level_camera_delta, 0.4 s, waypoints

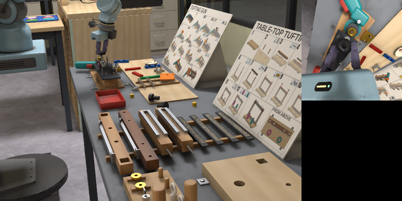R -213 360 1695, -20 97 11, 50 0 87, 36. Base. Camera 1218, -1 33 94, 100 4 0

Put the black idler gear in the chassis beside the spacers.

R500511501500500500491
